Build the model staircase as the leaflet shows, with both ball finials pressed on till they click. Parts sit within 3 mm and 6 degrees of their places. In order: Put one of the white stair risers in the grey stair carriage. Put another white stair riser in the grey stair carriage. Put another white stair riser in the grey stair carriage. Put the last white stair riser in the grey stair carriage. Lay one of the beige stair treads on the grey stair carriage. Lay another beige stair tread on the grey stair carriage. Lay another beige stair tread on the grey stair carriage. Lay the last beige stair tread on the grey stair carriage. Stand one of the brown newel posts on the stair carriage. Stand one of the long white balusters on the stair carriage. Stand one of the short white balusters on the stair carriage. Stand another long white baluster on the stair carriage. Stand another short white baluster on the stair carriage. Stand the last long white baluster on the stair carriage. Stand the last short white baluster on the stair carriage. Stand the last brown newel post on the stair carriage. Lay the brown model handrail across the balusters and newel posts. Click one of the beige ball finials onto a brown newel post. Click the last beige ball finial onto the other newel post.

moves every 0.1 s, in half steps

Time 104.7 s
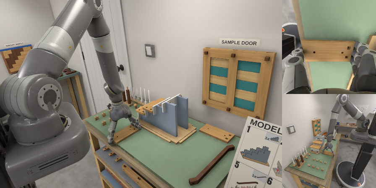C524 R459652472503600503575496566153t500409676i530585678m500585678r470585678e451488442

hold
Rm500488503
hold
R498500499
R498484499497496500500
R498464499496492502500
R494440498492478507500
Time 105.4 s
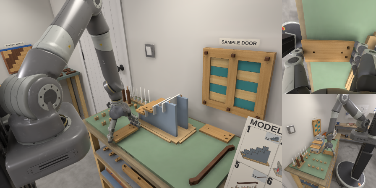C524 R459648472502600502573497568153t500408676i530584679m500584678r470584678e451485439

R488424496488462509500
R485416497487452511500
R484414495486448512500
R490414497488446516500
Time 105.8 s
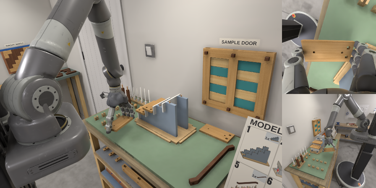C524 R456630470496600493546508588153t500408676i530584679m500584678r470584678e458475427

R497416500490444517500
R512418504493444517500
R526420512495444516500
R539428514497444518500
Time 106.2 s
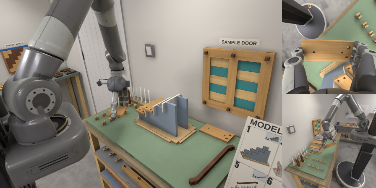C524 R458612471489598485503516599153t500408676i530584679m500584678r470584678e463470416

R547434517500444517500
R553442519503444517500
R557446520504444515500
R560452519505446514500
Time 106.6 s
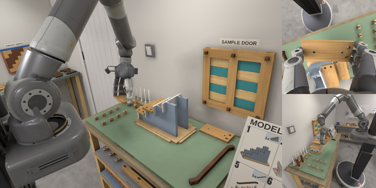C524 R469598475485597480459512590153t500408676i530584679m500584678r470584678e470471411

R562456521506446512500
R560460519509444512500
R557460520509444512500
R559462518510444510500
